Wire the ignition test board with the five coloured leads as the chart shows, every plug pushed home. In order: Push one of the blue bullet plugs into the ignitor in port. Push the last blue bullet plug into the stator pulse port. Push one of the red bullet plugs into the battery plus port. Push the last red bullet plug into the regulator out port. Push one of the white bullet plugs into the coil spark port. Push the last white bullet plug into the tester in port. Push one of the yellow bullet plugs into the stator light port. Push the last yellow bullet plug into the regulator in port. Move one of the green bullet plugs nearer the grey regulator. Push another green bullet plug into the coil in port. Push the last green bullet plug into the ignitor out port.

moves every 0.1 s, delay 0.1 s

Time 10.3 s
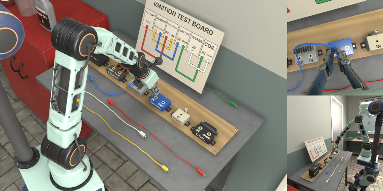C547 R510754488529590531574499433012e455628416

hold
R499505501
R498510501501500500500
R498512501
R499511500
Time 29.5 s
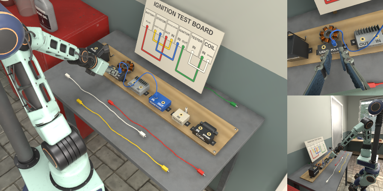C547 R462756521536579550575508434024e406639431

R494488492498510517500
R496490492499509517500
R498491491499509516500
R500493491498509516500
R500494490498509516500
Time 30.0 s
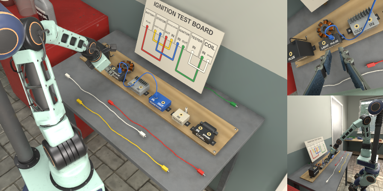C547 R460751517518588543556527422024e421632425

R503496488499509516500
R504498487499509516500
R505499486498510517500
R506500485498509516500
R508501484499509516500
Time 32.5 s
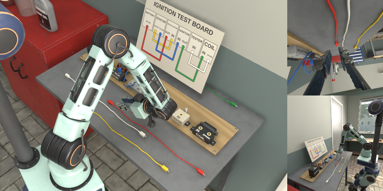C547 R476766479438551559432503426024e477653444

R501505495
R500501499500500501500
R499500500
hold
R496501503
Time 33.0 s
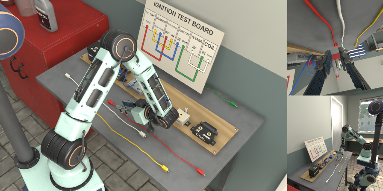C547 R477767478437548561430500428024e480656444

R490502508
R483502514
R477503519500499500500
R476505520
R480507517
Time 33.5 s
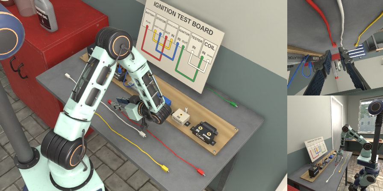C547 R469768485436548560431500428024e476655446

R487509512
R492511507e497508510
R495509504
R498505502
R500503500
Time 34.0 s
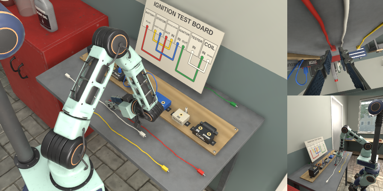C547 R463773490436548560431500428024e474658451

hold
hold
R500499500500500500476
hold
R500500500
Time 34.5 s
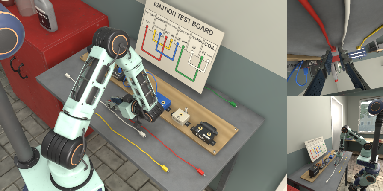C547 R463773490436548560431500428013e474658451

hold
hold
hold
hold
hold
R499489502500498498500
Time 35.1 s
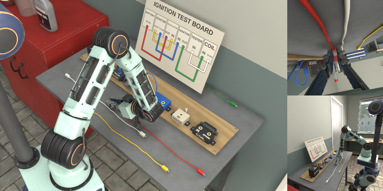C547 R463773490436548560431500428012e474659451

R497477506500496495500
R492471512501493490500
R487472517502490487500
R483473520502489485500
R482476520501489485500
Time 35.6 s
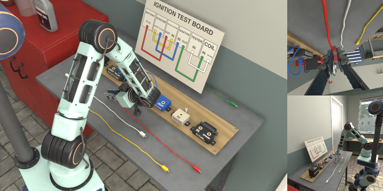C547 R460762495437556555439509421012e463646444

R479479521501489485500
R476481522502489485500
R474483522502489485500e471486483
R473484522502489485500e473489485
R471485522502489485500e476491486
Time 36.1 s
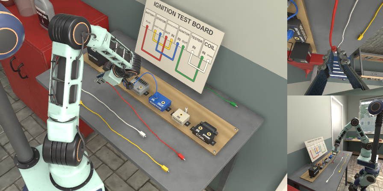C547 R448751506445572543463526411012e446635434

R472486521502490485500
R472485521502489485500
R471485522501489485500
R472485522501489485500
R472485522502489485500
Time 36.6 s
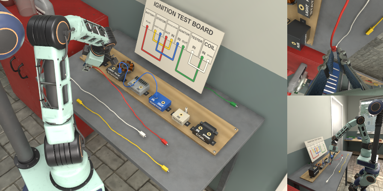C547 R432743519462586534494535406012e432632428

R472486522502489485500
R473486523502489485500
R479487523502489485500
R484489522502488485500
R490491520502488485500e478511510
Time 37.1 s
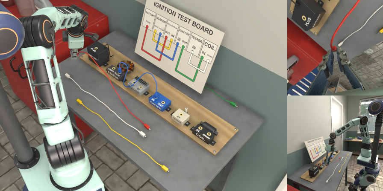C547 R420736530479593531521535409012e423634430

R496494519502489484500e479511510
R502496517502489484500e483510510
R508497516502489485500
R515499515502489485500
R522501516502489484500
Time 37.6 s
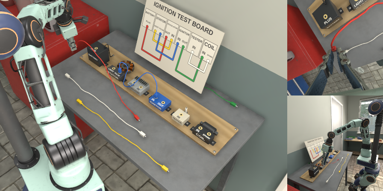C547 R419733540499595530549527417012e414639435

R524504518501489485500
R524506519501489485500
R523510521502489484500
R521512521503489484500
R517513519502490486500
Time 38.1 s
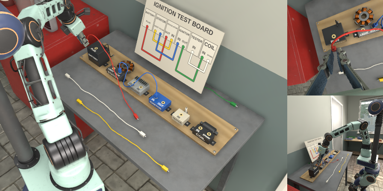C547 R431736550519592534571511431012e410645442

R513511516501492489500
R507507510501495494500
hold
hold
hold
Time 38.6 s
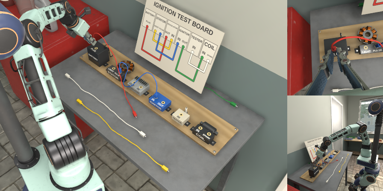C547 R437740556529587539580500440012e408650447

hold
R501505500500500499500
R501510501499500499500
R501513502499500499500
R501512502
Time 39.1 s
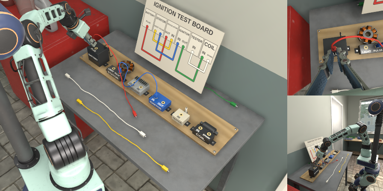C547 R438744557530587538580499440012e407652448

R501509502
R501506502
R501505502
R501504501
R501505501
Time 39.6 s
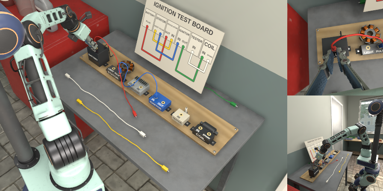C547 R438747558530587538580499440012e407654450

R500506500
R500509499
R500511499
R500513499
R500515499
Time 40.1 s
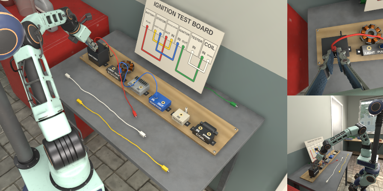C547 R438749558530586540580500440012e406654450

hold
hold
R500506499
R500502499
R500500499
R500498499
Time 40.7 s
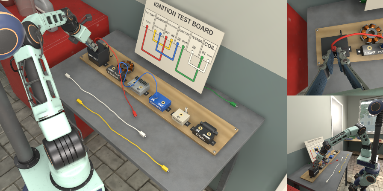C547 R438750558530587539580499440012e407655450

hold
hold
hold
R500498499500500499512
hold
hold
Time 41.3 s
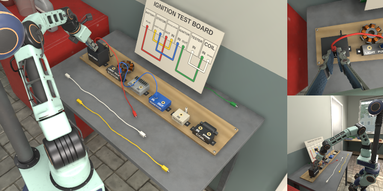C547 R438750558530587539580498440014e407655450

hold
hold
hold
R497495497
R493487491
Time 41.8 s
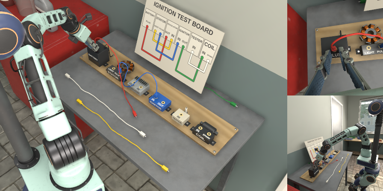C547 R438749558531587538580498440024e406654450

R488479485497499501500
R485475480492496502500
R486477479488494502500
R490481480485493502500
R497488479483492502500e510500505
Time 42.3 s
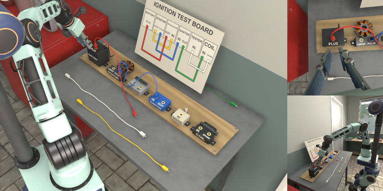C547 R431737548526593527585492447024e410647445

R506494477483491502500
R515499475483491502500
R523504475483491503500
R527507475483491503500
R530509475483492502500
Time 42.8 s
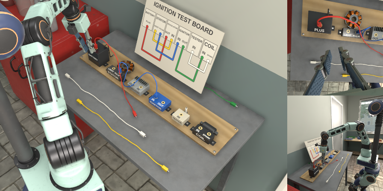C547 R438736536519598504592484464024e416647447

R528509477484492502500
R527509477484491502500
R528509476483491502500
R527509477484492502500
R528510477484492502500
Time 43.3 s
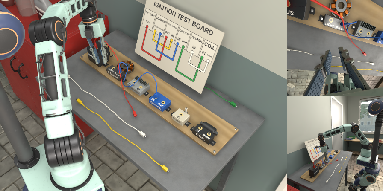C547 R455741521516595475597480487024e427653456

R528509477484492502500
R527510476484492502500
R527510476483491502500e509518514
R526511477484491502500
R526514477484491502500
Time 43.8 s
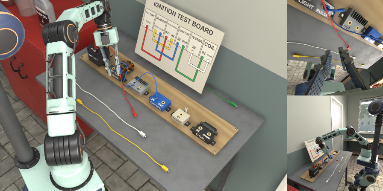C547 R469746509518585450598484509024e433661463

R524516478484491502500
R521519480484492501500
R518523481483492501500
R516525483483491502500
R513525485485492502500
